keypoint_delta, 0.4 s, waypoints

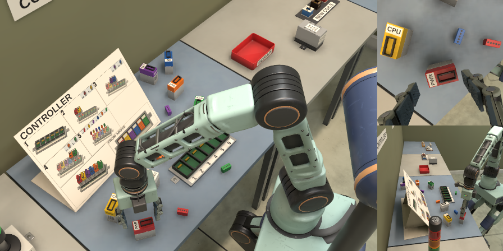R -124 1060 520, 0 100 0, 96 0 28, 76. Base. Camera 1167, 0 79 62, 100 0 0

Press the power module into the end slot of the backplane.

R502507502499500499499501499
